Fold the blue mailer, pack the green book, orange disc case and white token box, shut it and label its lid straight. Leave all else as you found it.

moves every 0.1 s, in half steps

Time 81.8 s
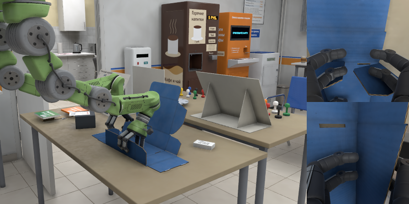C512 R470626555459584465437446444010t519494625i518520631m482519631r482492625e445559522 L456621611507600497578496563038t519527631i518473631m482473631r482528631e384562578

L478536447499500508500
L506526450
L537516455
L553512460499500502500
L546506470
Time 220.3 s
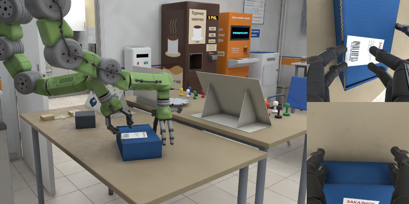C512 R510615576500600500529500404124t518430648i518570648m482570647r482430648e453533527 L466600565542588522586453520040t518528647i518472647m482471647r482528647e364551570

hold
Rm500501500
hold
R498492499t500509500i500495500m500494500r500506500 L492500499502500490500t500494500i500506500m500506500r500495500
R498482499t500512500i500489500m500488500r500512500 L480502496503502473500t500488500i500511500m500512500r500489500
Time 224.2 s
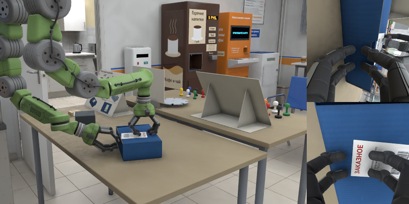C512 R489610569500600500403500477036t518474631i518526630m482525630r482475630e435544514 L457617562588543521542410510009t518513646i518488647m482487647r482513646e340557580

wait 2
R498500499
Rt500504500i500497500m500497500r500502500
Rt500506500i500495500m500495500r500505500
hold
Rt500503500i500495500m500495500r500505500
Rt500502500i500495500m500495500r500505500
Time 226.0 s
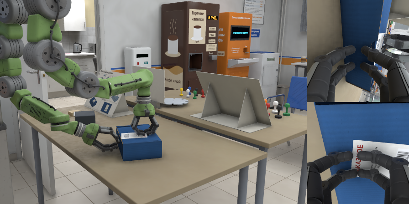C512 R488611569500600500403500477005t518485630i518506631m482507631r482492631e435544514 L457617562588543521542410510009t518513646i518488647m482487647r482513646e340557580

Rt500503500i500498499m500498499r500502499
R498502499t500507498i500494496m500493495r500506496
Rt500506500i500499500m500498499r500503499
Rt500505500r500503500
Rt500505501
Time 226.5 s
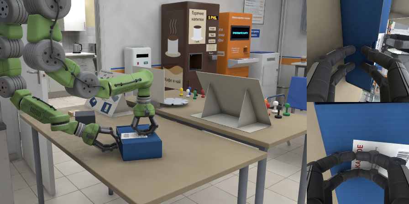C512 R489611569500600500403500477000t518490630i518504630m482506631r482494631e435544514 L457617562588543521542410510009t518513646i518488647m482487647r482513646e340557580

Rt500505500
Rt500501499i500498499r500502499
Rt500504497i500492495m500491495r500508495
Rt500507494i500487491m500486491r500513491
Rt500510494i500485490m500484490r500515490
R498498499t500511493i500483489m500482488r500518488
R498492499t500517488i500476480m500474479r500526480
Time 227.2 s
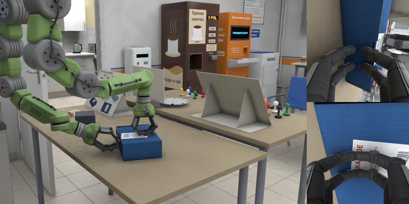C512 R488611569500600500403500477000t518493630i518503630m482505630r482495630e435544514 L457617562588543521542410510009t518513646i518488647m482487647r482513646e340557580

R498490499t500518485i500474476m500472475r500528476
R501492498499500502500t500511491i500483485m500481484r500519485
Rt500496498i500502497m500501496r500499496
R503498499499500502500t500485502i500518501m500516500r500484500
R502498501498500504500t500484503i500520502m500518501r500482501
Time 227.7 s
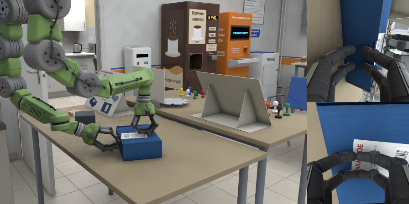C512 R489609569499600500403499477002t518489629i518507628m482508628r482492628e436543514 L457617562588543521542410510009t518513646i518488647m482487647r482513646e340557580

Rr500485503
R501498498499500502500m500507501
R501498498498500504500t500499499
R501498498
R500504500
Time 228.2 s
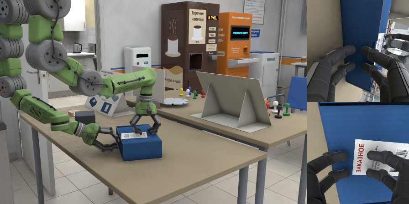C512 R489609569496600498403496477030t518477631i518523631m482523630r482478631e438542516 L457617562588543521542410510009t518513646i518488647m482487647r482513646e340557580

R498510499
R496508498
R495506498
R491506496
R485506495
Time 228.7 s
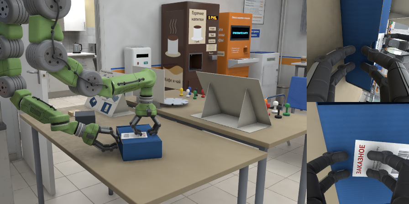C512 R489611569496600499403496477030t518477630i518523631m482523630r482477630e437543516 L457617562588543521542410510009t518513646i518488647m482487647r482513646e340557580

R483506495
R481504494
R481504494t500500501r500500501
R481506494
R481506494
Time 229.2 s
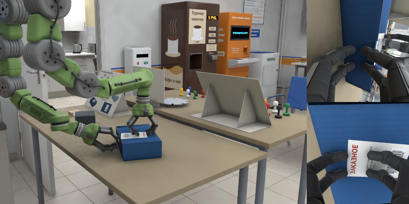C512 R486610569497600499403497477030t518477631i518523631m482523630r482472631e435544514 L457617562588543521542410510009t518513646i518488647m482487647r482513646e340557580

R479506493r500506500
Lt500501501
R487508494498498504500r500511499
Rr500513498
Rr500514497 Lt500503501
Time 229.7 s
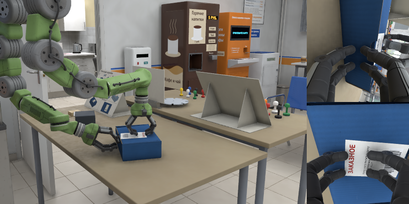C512 R485610568497600500403497477030t518477631i518523631m482523630r482469632e434544513 L457617562588543521542410510008t518511646i518488647m482487647r482512646e340557580

Rr500516497
Rr500517496 Lt501503502
Rr500518496 Lt501504502r500501500
R483510495r500518495
R477512492r500519494 Lt500505502r500502501
R472512490r500520494 Lt500506502
R469512491r500522493
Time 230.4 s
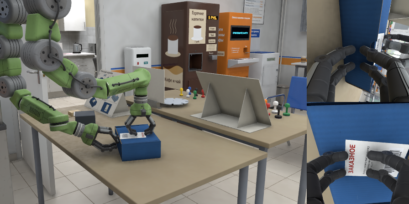C512 R484610568497600500403497477030t518477631i518523631m482523630r482469633e433544512 L456617562588543521542410510006t519510645i518488647m482487647r482512646e339556580

Rr500524492 Lt500507503
Rr500527490 Lt500508503
Rr500529489 Lt500509504r500503502
Rr500530488 Lr500504502
Rr500531486 Lt500510504
Rr500532485 Lt500510504
R480514491r500533484 Lt500511504r500504502
R474514489r500534483 Lr500505502
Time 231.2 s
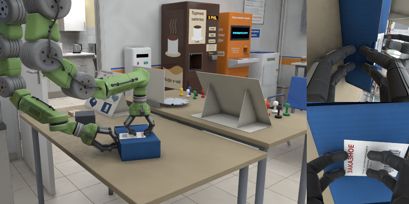C512 R483610568498600500403498478030t518477631i518523631m482523630r482468633e432544512 L456617562588543521541410510007t519510645i518488647m482487647r482512646e339556580

R470514489r500535482 Lt500512504
R468516488r500536481 Lt500513505
R466516487 Lr500506502
Rr500536480 Lt500514505
Lt500515505r500507502
Lt500516506
Lr500508503
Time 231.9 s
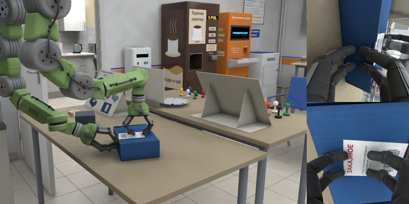C512 R482610568498600500402498478030t518477631i518523631m482523630r482467633e431545511 L455617561588543522541409509006t518510645i518488647m482487647r482511646e339556581

Lt500517506
Lt500518506r500508503
R474518489 Lr500508503
R488516493 Lt500518506r500509503
R506514496 Lt500518506
R520508500
R523498501 L513496501t500518505
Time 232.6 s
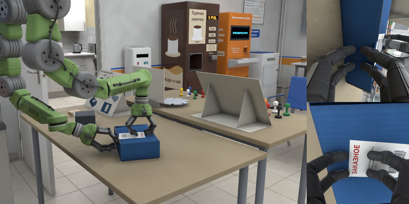C512 R486610569496600499403496478029t518478630i518523631m482523630r482479630e435544514 L455617562588543522542410510009t518512647i518488647m482487647r482513647e339556580

R514478502t500499500 L495484498
R504456495501498498500t500496500i500503500m500504500r500504496 L470470498t500514502i500498500m500498500r500504501
R503438477t500493500i500507500m500507500r500477512 L451456518t500505499i500492500m500492500r500503499
R505432459502498496500m500507500r500472513 L451442542501500498500t500500497i500487500m500487500r500507498
R507442440t500496500r500477510 L455438557t500499496i500487500m500487500r500508498
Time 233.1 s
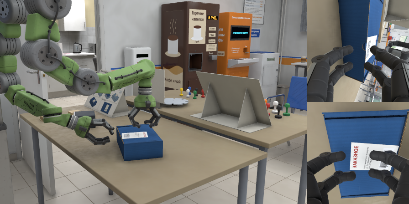C512 R489598565497600500403497477041t518472631i518528631m482528631r482483626e434541512 L447608566588543521542410510033t518530649i518481647m482481647r482522648e329552586

R509456423499500497500r500487504 L463440560t500498497
R513464416r500494502 L473452552i500495500
R512466418498500499500 L480466537
R509472434498500499500 L489482519
R506478452499500497500
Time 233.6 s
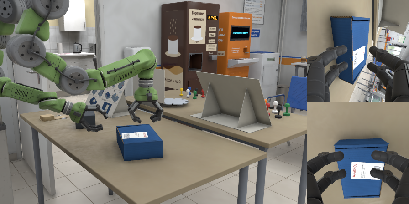C512 R491589546499600500403499476044t518470631i518530631m482530631r482471630e429538503 L441597577588543521541409510040t518528646i518472647m482472647r482528647e315545582

R502488475
hold
R501500498
hold
hold
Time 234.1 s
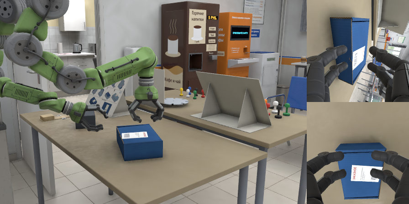C512 R492587541500600500403500476044t518470631i518530631m482530631r482470630e427537501 L441597578588542521541409510040t518528646i518472647m482472647r482528647e315545582

L499498497
hold
R501500498
hold
hold
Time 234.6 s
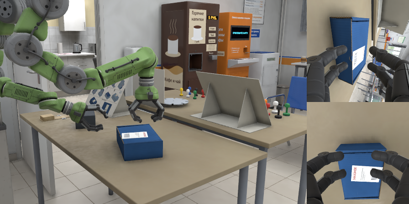C512 R492587541500600500403500476044t518470631i518530631m482530631r482470630e428537501 L441597578588542521541409510040t518528646i518472647m482472647r482528647e315545582

hold
hold
hold
hold
hold
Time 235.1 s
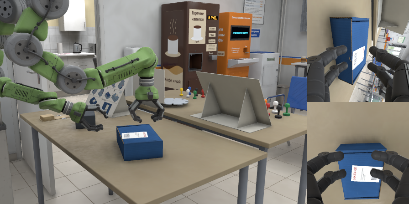C512 R492587541500600500403500476044t518470631i518530631m482530631r482470630e428537501 L441597578588542521541409510040t518528646i518472647m482472647r482528647e315545582

done
